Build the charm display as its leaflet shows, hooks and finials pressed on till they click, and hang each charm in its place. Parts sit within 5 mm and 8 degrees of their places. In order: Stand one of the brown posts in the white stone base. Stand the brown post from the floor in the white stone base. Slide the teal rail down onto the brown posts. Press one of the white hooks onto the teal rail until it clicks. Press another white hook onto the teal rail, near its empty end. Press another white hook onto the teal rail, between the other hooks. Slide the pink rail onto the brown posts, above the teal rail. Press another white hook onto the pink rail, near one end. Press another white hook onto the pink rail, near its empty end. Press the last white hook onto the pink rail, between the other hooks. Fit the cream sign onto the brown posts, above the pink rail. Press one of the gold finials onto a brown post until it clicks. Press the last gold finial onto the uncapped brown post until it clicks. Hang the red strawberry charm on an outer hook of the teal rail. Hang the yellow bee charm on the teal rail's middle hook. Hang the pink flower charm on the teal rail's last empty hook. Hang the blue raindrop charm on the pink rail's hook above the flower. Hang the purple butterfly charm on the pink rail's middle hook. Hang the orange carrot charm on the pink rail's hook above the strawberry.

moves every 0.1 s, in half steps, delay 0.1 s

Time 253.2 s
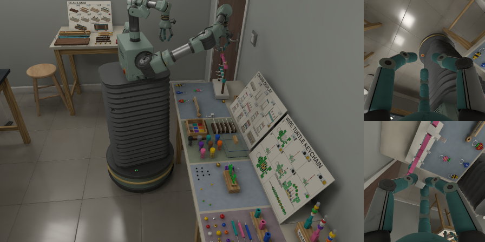C537 R571692703499600499400499498012t500476648i507505647m492505647e538655646 L474708780500600500595500468032t500524646i521488647m479488647e413655814

R511546504
R502530499
hold
hold
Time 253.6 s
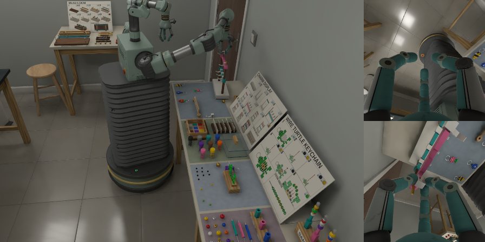C537 R574699704500600500400500498012t500476648i507505647m492505647e540659646 L474708780500600500595500468032t500524646i521488647m479488647e413655814

hold
R498498497
hold
hold
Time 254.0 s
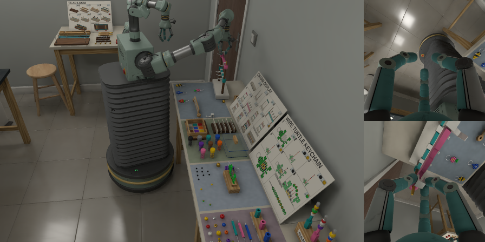C537 R574699705500600500400500498012t500476648i507505647m492505647e540659646 L474708780500600500595500468032t500524646i521488647m479488647e413655814

R498498494
R498498494
R498498494
hold
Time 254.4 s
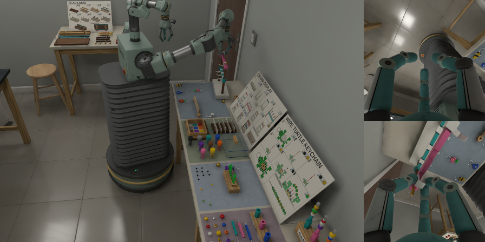C537 R574699704500600500400500498012t500476648i507505647m492505647e540659645 L474708780500600500595500468032t500524646i521488647m479488647e413655814

hold
R499500496498500504500
R499502496498500507500
R499506496
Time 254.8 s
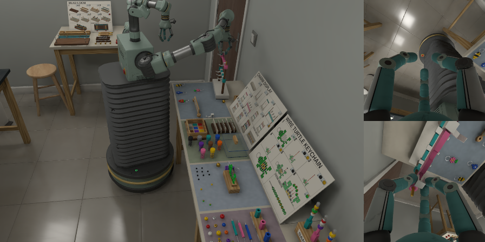C537 R574699704499600499400499498012t500476648i507505647m492505647e540659645 L474708780500600500595500468032t500524646i521488647m479488647e413655814

R499508496
R499510496
R499510496
R498510497
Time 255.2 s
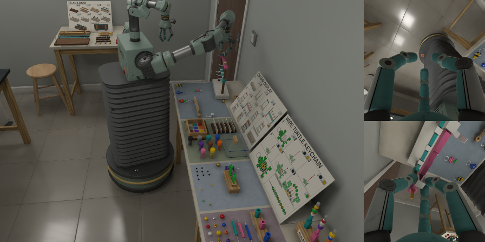C537 R574701704497600498400497498012t500476648i507505647m492505647e540660646 L474708780500600500595500468032t500524646i521488647m479488647e413655814

R498510497
R498508497
hold
hold
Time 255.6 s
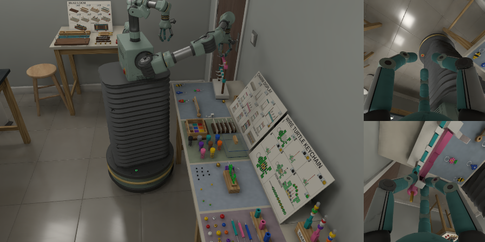C537 R574703704497600498400497498012t500476648i507505647m492505647e541661646 L474708780500600500595500468032t500524646i521488647m479488647e413655814

hold
hold
hold
R497498500
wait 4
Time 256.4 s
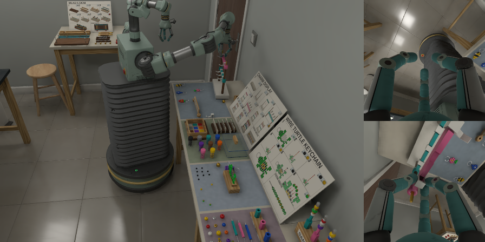C537 R574703704497600498400497498012t500476648i507505647m492505647e541661646 L474708780500600500595500468032t500524646i521488647m479488647e413655814

R498506497
R498514497
R498520497
R498516497
R498510497
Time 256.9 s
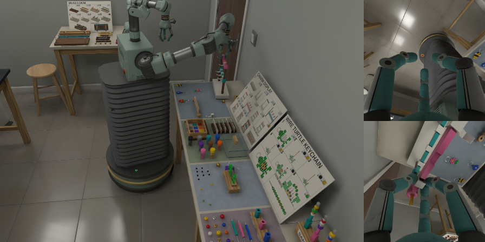C537 R574706704497600498400497498012t500476648i507505647m492505647e541663645 L474708780500600500595500468032t500524646i521488647m479488647e413655814

hold
hold
hold
R498502497
R498508497
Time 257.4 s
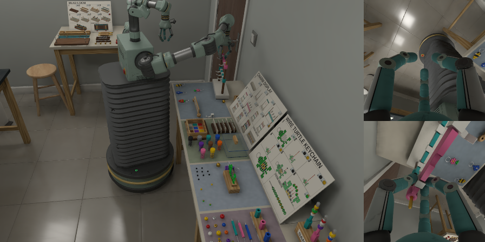C537 R574707704497600498400497498012t500476648i507505647m492505647e542664645 L474708780500600500595500468032t500524646i521488647m479488647e413655814

R498512497
R499516496
R499520496t500505499
R502522496i499498500
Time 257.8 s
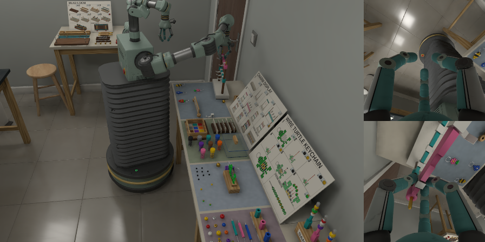C537 R574707704497600499400497498012t500477648i507505647m492505646e542664645 L474708780500600500595500468032t500524646i521488647m479488647e413655814

R500522497i498498499m500498500
hold
Ri498498499m500498500
R502518496t500504498
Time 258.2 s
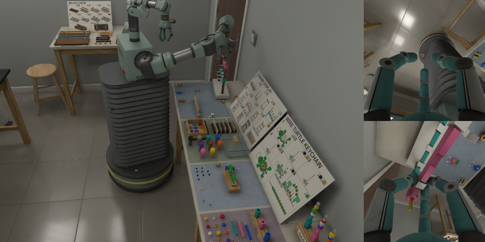C537 R573708704497600499400497498012t500476648i509505647m493505645e542665645 L474708780500600500595500468032t500524646i521488647m479488647e413655814

hold
R502518496498500501500
hold
hold
R502520496
hold
R502522496
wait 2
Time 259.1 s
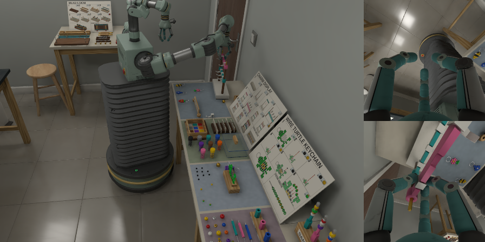C537 R573708704497600499400497498012t500476648i509505647m493505645e542665645 L474708780500600500595500468032t500524646i521488647m479488647e413655814

R502514496
R502504496
R502496496
R499490496
R498490497
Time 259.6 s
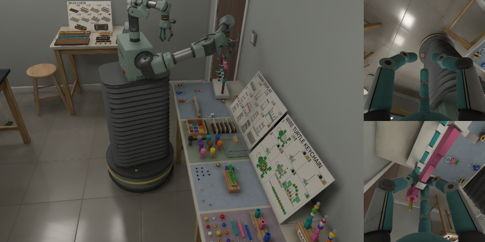C537 R574707704496600498400496498013t500476648i508505647m493505646e542664645 L474708780500600500595500468032t500524646i521488647m479488647e413655814

hold
Rm501497499
Ri499498499
hold
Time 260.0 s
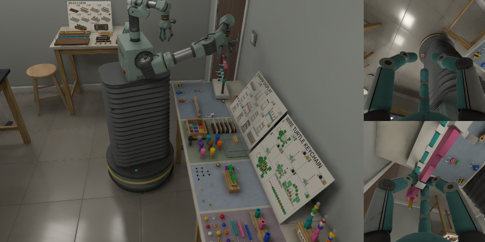C537 R574707704497600498400497498013t500476648i508505647m493505646e542664645 L474708780500600500595500468032t500524646i521488647m479488647e413655814

hold
R499504496
R498508497
hold
R498504497
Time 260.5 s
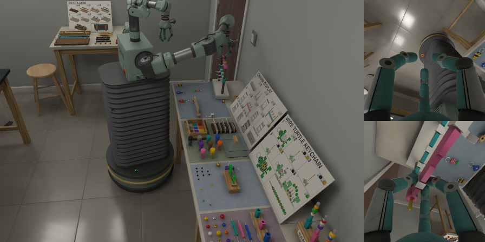C537 R574707704497600498400497498013t500476648i508505647m493505646e542664645 L474708780500600500595500468032t500524646i521488647m479488647e413655814

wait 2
Rt500498499i502501500m498501500
hold
Rt500498499
Rt500498499i501500500m498501500
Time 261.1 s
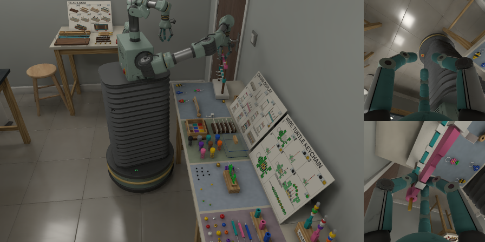C537 R574708704497600498400497498015t500474647i509506647m492506645e542664645 L474708780500600500595500468032t500524646i521488647m479488647e413655814

Rt500497500
Rt500496500
Rt500495501m499501500
Rt500495500
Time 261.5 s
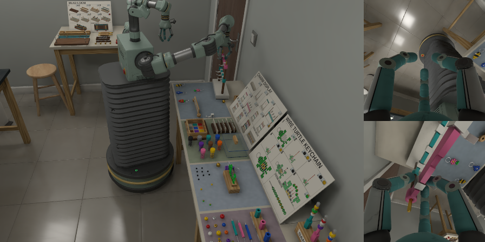C537 R574708704497600498400497498020t500469647i510506647m490507645e542664645 L474708780500600500595500468032t500524646i521488647m479488647e413655814

Rt500495500
Rt500496500
Rt500495500
Rt500495500
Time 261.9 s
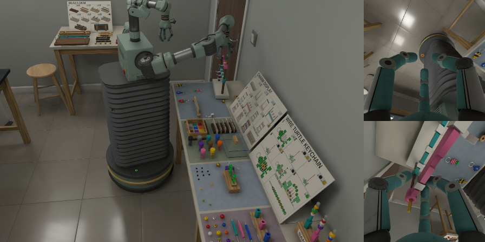C537 R574708704497600498400497498024t500464647i510506647m490507645e542665645 L474708780500600500595500468032t500524646i521488647m479488647e413655814

Rt500496500
hold
R498486497
R498464497
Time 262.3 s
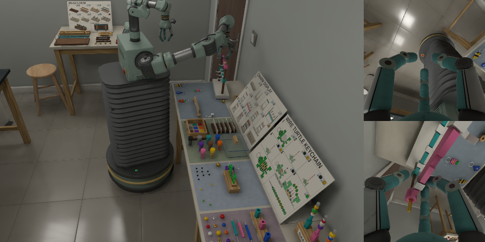C537 R574708704497600498400497498027t500460647i510506647m490507645e542664645 L474708780500600500595500468032t500524646i521488647m479488647e413655814

R498442497
R498430497t500501500m500499500
R494424489t500502500m501498500
R492424473497498500500
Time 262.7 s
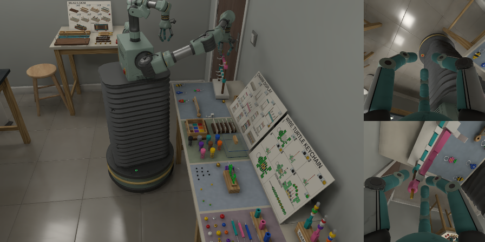C537 R574698704497600498400497498026t500460647i510506647m490507645e539657647 L474708780500600500595500468032t500524646i521488647m479488647e413655814

R486424445e486456475
R478428414496496498500
R470438387496496498500t500501499
R466454371496494498500t500501500m500500501
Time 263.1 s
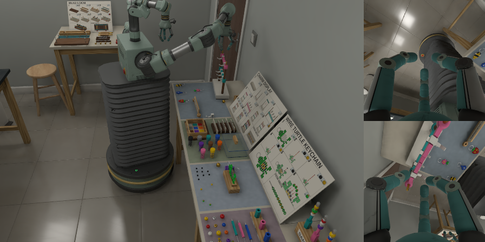C537 R571686693498600496400498496024t500462647i510506647m491505645e537649637 L474708780500600500595500468032t500524646i521488647m479488647e413655814

R464478365494494499500
R464502365494494499500
R465524366493494500500m499500500
R466542371494494499500
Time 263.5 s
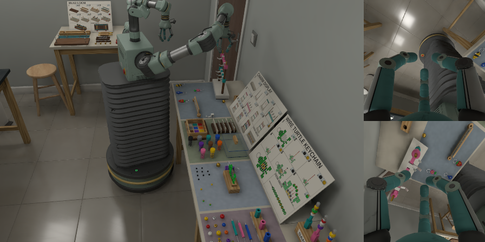C537 R567684673499600494400499493024t500462647i510506647m491506646e536647620 L474708780500600500595500468032t500524646i521488647m479488647e413655814

R466556375494494499500
R468568381494494499500
R470580387494494499500
R471588394494494499500
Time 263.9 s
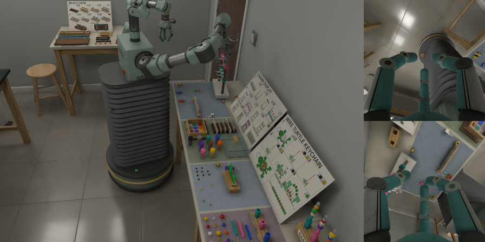C537 R562693652500600491401500490025t500462647i510506647m490506646e533654598 L474708780500600500595500468032t500524646i521488647m479488647e413655814

R473594400494494499500
R474600405494496499500
R476604411494496499500
R476610415494496499500
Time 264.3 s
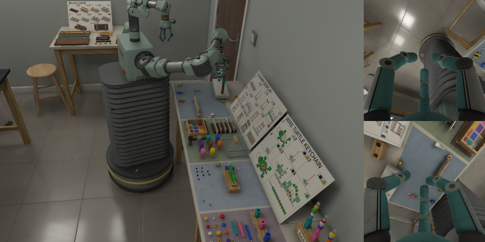C537 R557712633502599487401500486025t500462647i510506647m490506646e528668578 L474708780500600500595500468032t500524646i521488647m479488647e413655814

R477612420494494499500
R478614424
R479616428
R481620434
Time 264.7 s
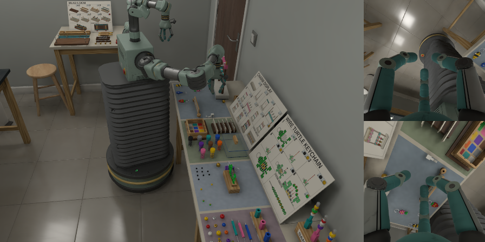C537 R555729621502599485401500484025t500462647i510506647m490506646e523677569 L474708780500600500595500468032t500524646i521488647m479488647e413655814

R482616443
R486602455
R490574470
R494540485
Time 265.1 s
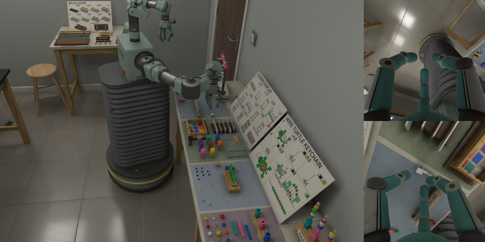C537 R552749612502599485401500484025t500462647i510506647m490506646e516687560 L474708779500600500595500468032t500524646i521488647m479488647e413655814

R496514495
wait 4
R498496501
R500496503
hold
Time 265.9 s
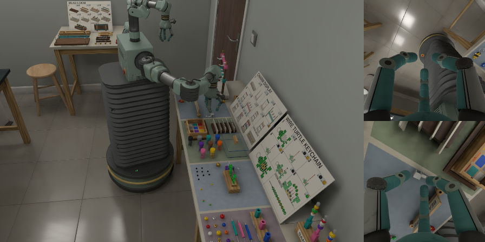C537 R552752611502599485401500484025t500462647i510506647m490506646e515689559 L474708780500600500595500468032t500524646i521488647m479488647e413655814

hold
hold
Rt500502500i498499500m502499500
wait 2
Ri498499499m502499500
hold
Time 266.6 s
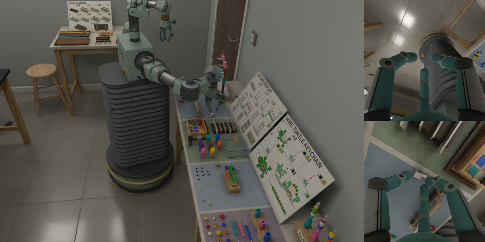C537 R552752611502599485401500484020t500464647i508505647m492504646e515689559 L474708780500600500595500468032t500524646i521488647m479488647e413655814

Rm502499500
Rm501500500
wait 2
R496514501
R494530502
R494542502
R497540502
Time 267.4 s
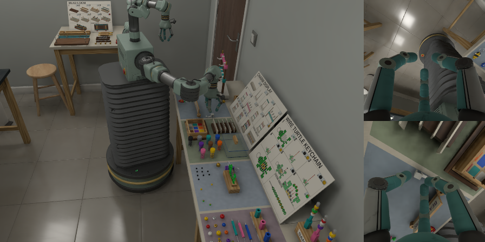C537 R552755611502599485401500484019t500464647i508504647m493504646e516690560 L474708780500600500595500468032t500524646i521488647m479488647e413655814

R498534501
R500528500
hold
R499506498
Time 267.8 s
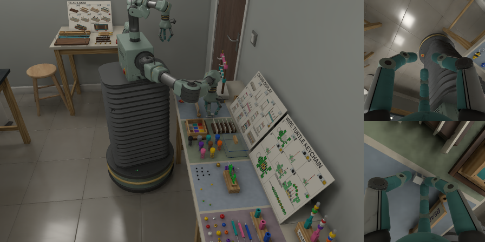C537 R552761612502599485401500484019t500464647i508504647m493504646e516692560 L474708780500600500595500468032t500524646i521488647m479488647e413655814

R497500500
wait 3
Rt500501501
hold
Rt500501501
Rt500502501
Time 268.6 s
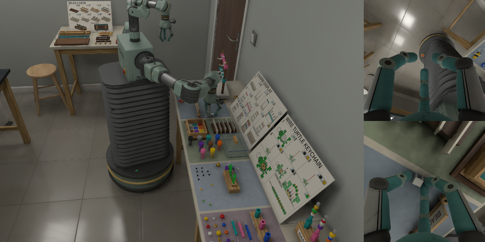C537 R552762612502599485401500484018t500466648i508504647m493504646e516692560 L474708780500600500595500468032t500524646i521488647m479488647e413655814

hold
Rt500503500
Rt500504500
hold
Rt500504500
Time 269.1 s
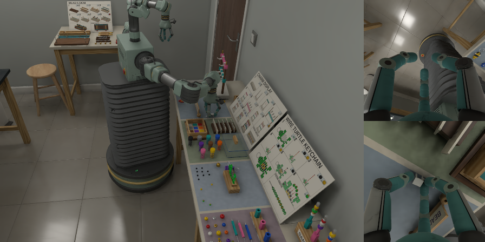C537 R552762612502599485401500484016t500469649i508504647m493504646e516692560 L474708780500600500595500468032t500524646i521488647m479488647e413655814

Rt500504500
Rt500504499
Rt500504499
Rt500505499
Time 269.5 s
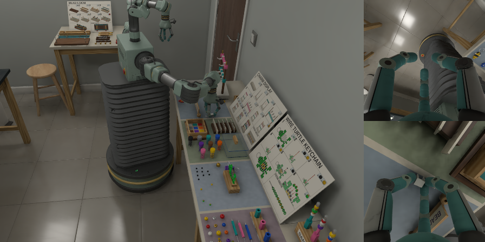C537 R552762612502599485401500484013t500474648i508505647m493505646e516692560 L474708780500600500595500468032t500524646i521488647m479488647e413655814

Ri499499500m501499500
R497486500t500504499m501498500
R497466500t500505499i499498500
R501438504i499497500m501497500
R504414515t500506498i499496499m501496499
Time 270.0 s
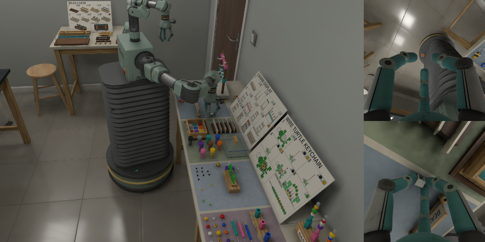C537 R552759611502599485401500484012t500476648i508505647m493505647e516691560 L474708780500600500595500468032t500524646i521488647m479488647e413655814

R507394530500502500500t500506498
R510380543498504501500
R514372552
R516370558498504501500
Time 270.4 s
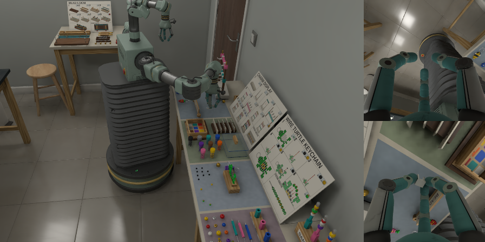C537 R553742616502599485401500485012t500476648i508505647m493505647e520684564 L474708780500600500595500468032t500524646i521488647m479488647e413655814

R517372562500504500500
R516376565500506500500
R518378571
R519380576500506500500
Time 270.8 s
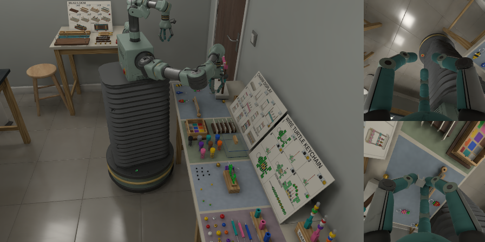C537 R556723625502599485401500487012t500476648i508505647m493505647e525676571 L474708780500600500595500468032t500524646i521488647m479488647e413655814

R520384580
R521388584500506500500
R524394589
R526400595499506498500
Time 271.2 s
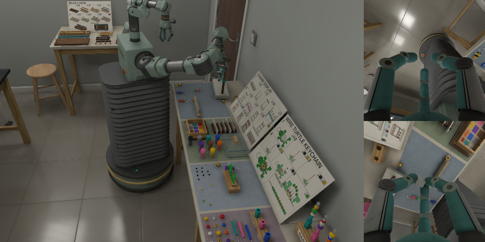C537 R560702641501599484400500491012t500476648i508505647m493505647e532659589 L474708780500600500595500468032t500524646i521488647m479488647e413655814

R527408602
R530418610499504498500
R530436617500504500500e506440638
R535454624500504500500e505454646
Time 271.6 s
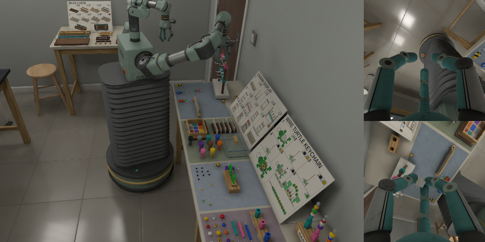C537 R564688656501599484400500493012t500476648i508505647m493505647e533649604 L474708780500600500595500468032t500524646i521488647m479488647e413655814

R536480628502506499500
R536506628
R532534616502504499500
R528556597502504499500
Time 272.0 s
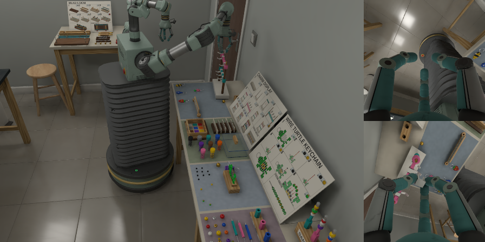C537 R571684680500599484400499496012t500476648i508505647m493505647e534644634 L474708780500600500595500468032t500524646i521488647m479488647e413655814

R520568567
R510574537
R504560515
R498536501
